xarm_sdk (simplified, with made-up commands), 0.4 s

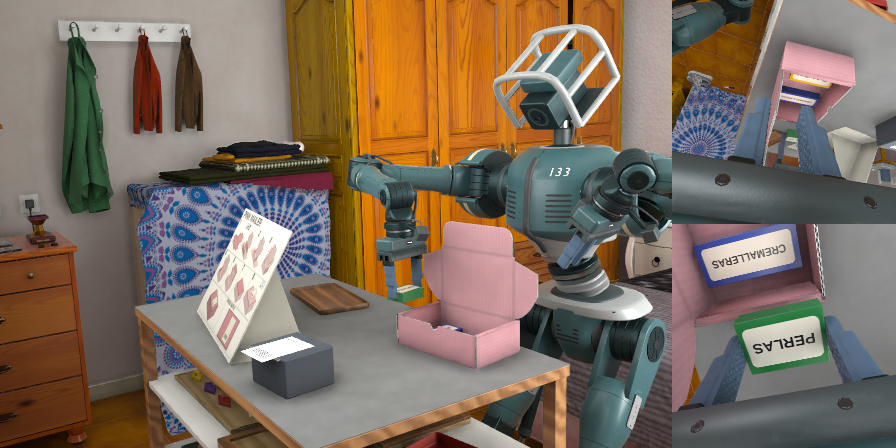R 431 -113 111, -1 6 -100, 100 7 -1, 67. L 322 228 211, 3 -57 -82, 100 6 0, 24. Base. Camera 1399 977 503, -58 -80 -16, -81 59 -5
right.set_servo_cartesian([431.5, -113.3, 110.8, -179.6, -3.6, 93.9])
right.set_gripper_position(516)
left.set_servo_cartesian([321.9, 228.0, 211.1, 179.8, 35.1, 93.1])
left.set_gripper_position(188)
base.move(0.0, 0.0, 0.0)

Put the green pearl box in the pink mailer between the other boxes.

right.set_servo_cartesian([417.6, -13.6, 103.1, -180.1, -4.0, 93.1])
right.set_gripper_position(503)
left.set_servo_cartesian([321.5, 227.8, 211.1, 179.8, 35.2, 93.1])
base.move(0.0, 0.1, 0.0)
